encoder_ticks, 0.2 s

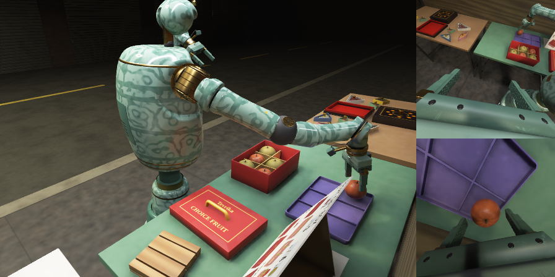R joints 58 44 -44 48 83 -92 45, 567 -507 80, 16 -7 -98, 38 93 0, 85. L joints -2 70 45 122 -101 103 -60, 367 363 418, 51 -58 -63, -82 -56 -13, 110. Torso joints 420. Base. Camera -275 -1036 637, 38 83 -41, 91 -42 -1
2707,2547,1544,2595,2995,1003,2560,85,2029,2850,2555,3432,904,3218,1360,110,420,0,0,2048

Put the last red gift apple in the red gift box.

2704,2525,1540,2554,2967,1044,2530,82,2029,2850,2555,3432,904,3218,1360,110,420,0,0,2048
